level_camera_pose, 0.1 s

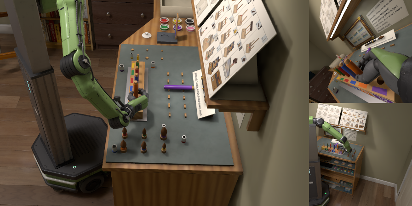R -44 1049 1136, -20 27 94, 98 -1 21, 19, tips 14 29 124, 23 63 125, 6 63 126, -10 43 56. Base. Camera 1972, 3 70 71, 100 -4 0
R489762534480527594598499521019t500500500i500500500m500500500r500500500 B500500500

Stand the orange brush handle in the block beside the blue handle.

R490761531479526594598499522026t500496500i500504500m500504500
